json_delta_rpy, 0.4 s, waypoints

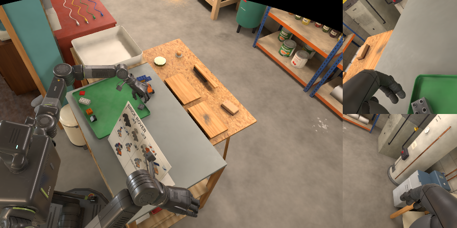R 604 -172 446, 0 0 -100, 100 0 0, 96, tips 15 -12 123, 21 106 124, 4 106 125, -13 107 122, -28 104 102. L 443 570 64, 0 0 -100, -96 28 0, 45, tips 16 -17 124, 24 -77 126, 6 -77 125, -10 -41 65, -22 -40 58. Base. Camera 531 -422 1298, 6 58 -81, 100 -3 6

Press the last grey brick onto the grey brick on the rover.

{"right": {"position": {"x": -0.1, "y": -0.1, "z": 0.0}, "rotation": {"roll": 0.0, "pitch": -0.1, "yaw": 0.0}}, "left": {"position": {"x": -4.8, "y": -20.0, "z": -11.8}, "rotation": {"roll": 0.1, "pitch": 0.5, "yaw": -6.5}, "thumb": {"thumb_x": 0.0, "thumb_y": -0.1, "thumb_z": 0.0}, "index": {"index_x": 0.1, "index_y": -0.1, "index_z": 0.0}, "middle": {"middle_x": 0.0, "middle_y": 0.1, "middle_z": 0.0}, "ring": {"ring_x": 0.0, "ring_y": 1.0, "ring_z": 0.4}, "little": {"little_x": 1.0, "little_y": 1.0, "little_z": 2.0}}}
